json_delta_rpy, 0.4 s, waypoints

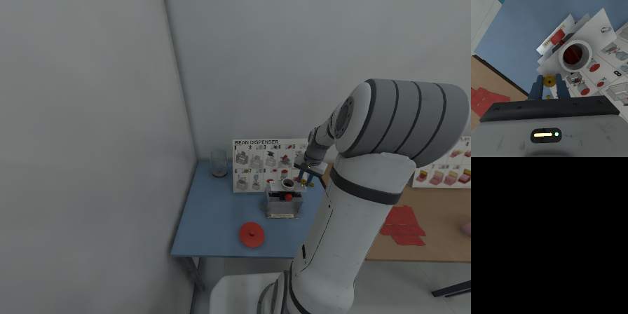R 464 -178 207, 0 0 -100, 66 75 0, 24. Base. Camera 9 146 728, 78 -4 -63, -5 -100 0

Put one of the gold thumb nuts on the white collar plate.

{"arm": {"position": {"x": 0.1, "y": 0.9, "z": -15.6}, "grip": 0.00}}
